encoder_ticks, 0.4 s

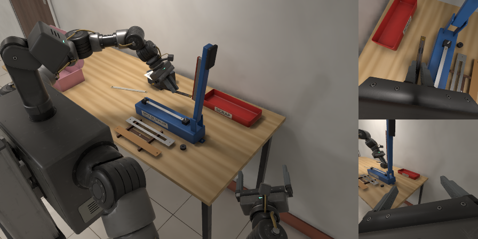R joints -23 43 62 129 -59 19 -129, 400 -451 1029, 84 54 -7, 53 -78 32, 110. L joints 93 32 -93 79 -57 16 -120, 658 148 926, 19 -54 -82, -98 -18 -11, 13. Torso joints 663. Base. Camera -124 -682 1683, 53 56 -64, 68 -73 -6
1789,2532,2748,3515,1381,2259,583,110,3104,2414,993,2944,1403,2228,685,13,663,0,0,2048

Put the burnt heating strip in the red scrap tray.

1793,2535,2738,3506,1382,2256,578,110,3103,2406,990,2929,1403,2233,680,0,663,12,0,2026
